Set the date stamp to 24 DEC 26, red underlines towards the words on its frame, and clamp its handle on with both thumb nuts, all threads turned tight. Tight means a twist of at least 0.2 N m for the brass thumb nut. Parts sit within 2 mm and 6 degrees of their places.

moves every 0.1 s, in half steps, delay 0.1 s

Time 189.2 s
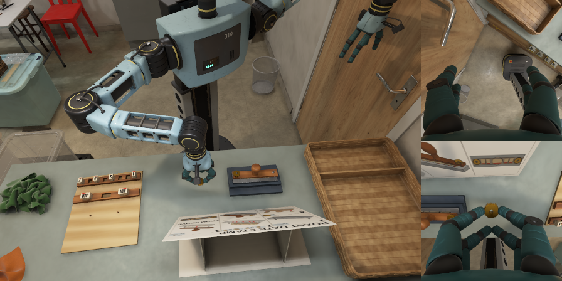C552 R488674348499600500400499492020t518481630i519518630m481508627r481492627e416617362 L625629445500600500417500444112t519566631i519434631m481434631r481566631e599586516

R644514551501488497500e636502456
R642514552501488497500e639502468
R643514553499488498500
R643514553499490498500
R643514553499490498500
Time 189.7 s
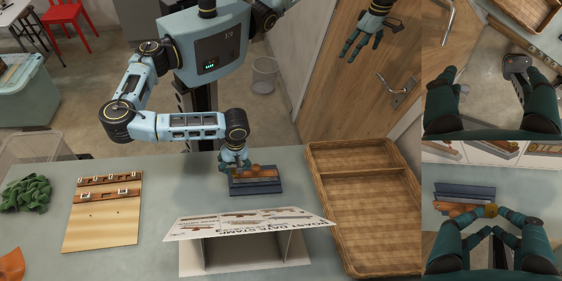C552 R516677357499600500401499484020t518481630i519518630m481508627r481492627e443617356 L626629445500600500417500444112t519566631i519434631m481434631r481566631e599586516

R642516552501492497500
R634524548501492497500
R621534543499492498500
R591548534
R559560525498496496500
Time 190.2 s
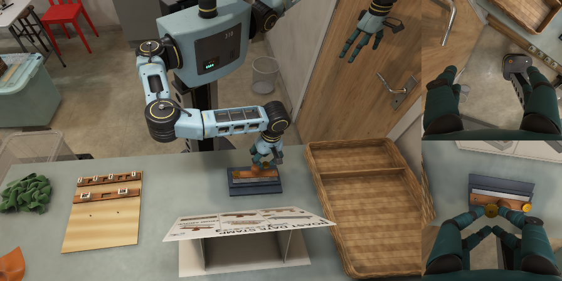C552 R542681366499600501402499478020t518481630i519518630m481508627r481492627e468620360 L626629445500600500417500444112t519566631i519434631m481434631r481566631e599586516

R530562513
R509554507
R501536502
hold
hold
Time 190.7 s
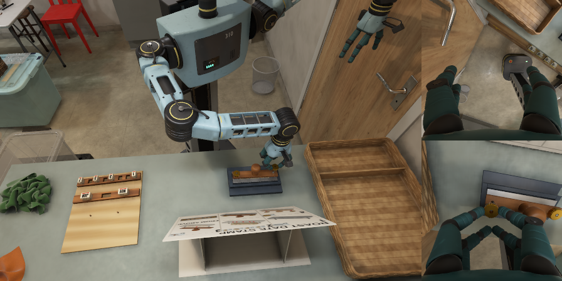C552 R548691368500600500403500477020t518481630i519518630m481508627r481492627e472624362 L626629445500600500417500444112t519566631i519434631m481434631r481566631e599586516

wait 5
R496498500
hold
hold
hold
R496500500
R495504498
R494508496
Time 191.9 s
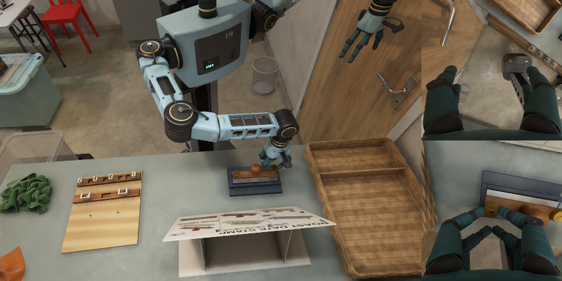C552 R548692368500600500403500477020t518481630i519518630m481508627r481492627e472625362 L626629445500600500417500444112t519566631i519434631m481434631r481566631e599586516

R497510497
R497512497
R497512499
R496512502
R496512502
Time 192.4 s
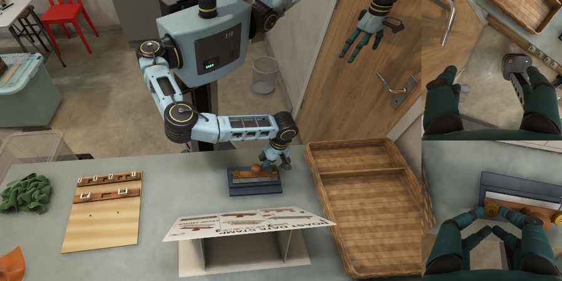C552 R548694367500600500403500477020t518481630i519518630m481508627r481492627e472626362 L626629445500600500417500444112t519566631i519434631m481434631r481566631e599586516

R496512502
hold
hold
hold
R504502500500546500500
